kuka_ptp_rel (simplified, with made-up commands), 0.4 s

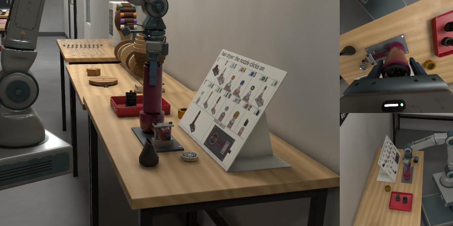R joints 16 7 -4 112 1 61 -165, 442 -141 185, 0 0 -100, 59 81 0, 74. Torso joints 423. Base. Camera -388 -1275 471, 60 75 -27, 79 -62 3

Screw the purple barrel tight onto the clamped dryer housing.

PTP_REL {A1 -0.09, A2 0.07, A3 -0.02, A4 -0.06, A5 -0.13, A6 0.09, A7 -0.04}
GRIP(51.8)
